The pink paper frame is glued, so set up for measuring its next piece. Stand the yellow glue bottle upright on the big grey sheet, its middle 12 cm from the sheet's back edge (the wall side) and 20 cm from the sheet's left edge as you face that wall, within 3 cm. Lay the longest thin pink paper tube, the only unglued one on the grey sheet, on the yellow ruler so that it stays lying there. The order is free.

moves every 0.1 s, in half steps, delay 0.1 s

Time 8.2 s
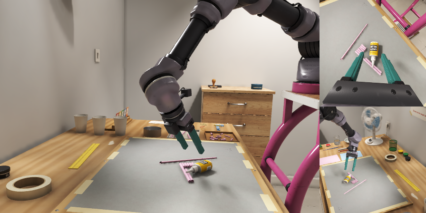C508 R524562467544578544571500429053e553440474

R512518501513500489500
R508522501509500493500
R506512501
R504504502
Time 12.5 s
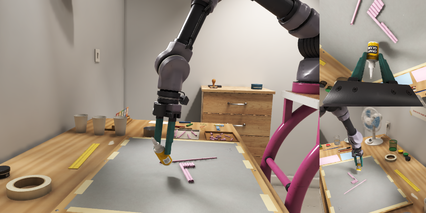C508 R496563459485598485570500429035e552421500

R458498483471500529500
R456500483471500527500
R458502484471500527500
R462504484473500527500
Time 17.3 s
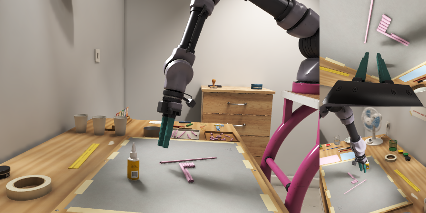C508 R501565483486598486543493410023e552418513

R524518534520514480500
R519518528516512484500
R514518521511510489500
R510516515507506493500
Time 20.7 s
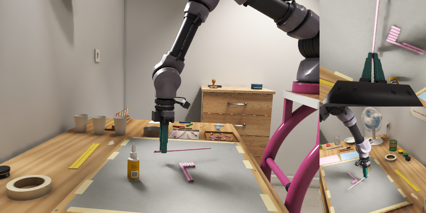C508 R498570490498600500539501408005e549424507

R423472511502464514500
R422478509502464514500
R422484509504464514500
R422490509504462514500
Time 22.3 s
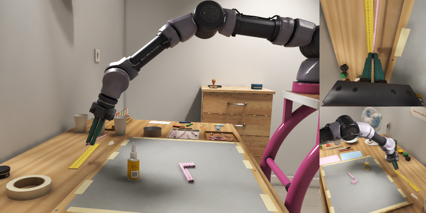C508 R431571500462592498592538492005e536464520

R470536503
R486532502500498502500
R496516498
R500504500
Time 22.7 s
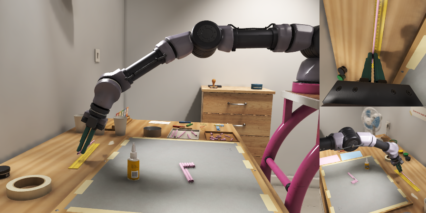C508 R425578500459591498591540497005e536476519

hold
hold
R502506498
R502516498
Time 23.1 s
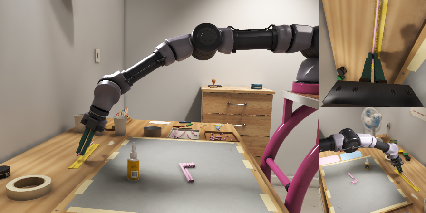C508 R425578501459591498591541496005e536476519

R504520498
R502514498
R500506500
R502502500
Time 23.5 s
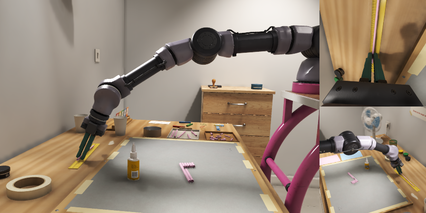C508 R425582500459591498591541496005e536480519

hold
hold
R502496498500500500510
R502496500500500500505
hold
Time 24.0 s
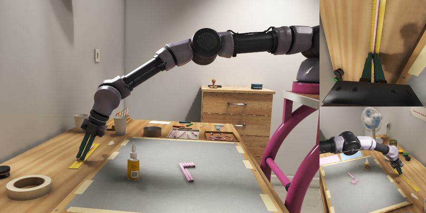C508 R425583500459591498591541496006e536480518

R502498500
hold
hold
R502494500
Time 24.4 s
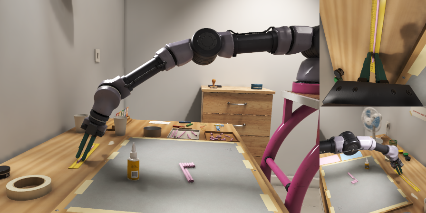C508 R425583500459591498591541496010e536480519

R508478501
R516460500500500500518
R522442502
R528432501500500500540
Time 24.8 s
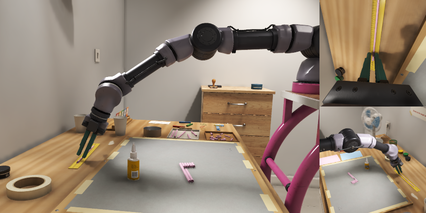C508 R427579500459591498591541497010e536474520

R528418503500500500540
R526412501500500500540
R522418502500500500540
R518430500
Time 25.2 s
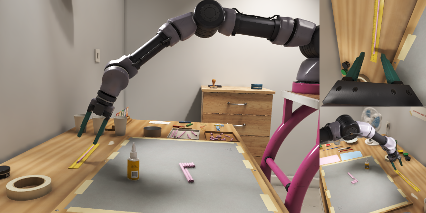C508 R432563501459591498591541496050e538453522

R514448500
R510462499
R506480499
R502490500
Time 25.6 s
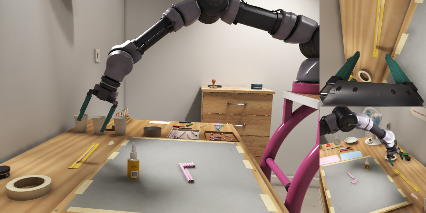C508 R435552501459591498591541496079e541441523

hold
hold
hold
hold
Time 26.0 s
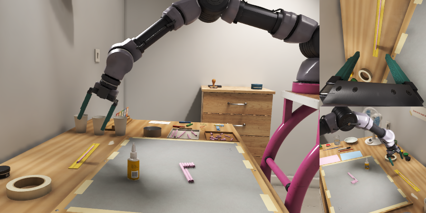C508 R435551501459591498591541496079e541441523

hold
hold
hold
hold
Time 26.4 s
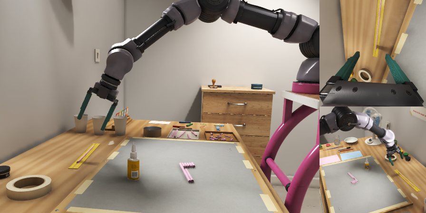C508 R435551501459591498591541497079e541441523

done
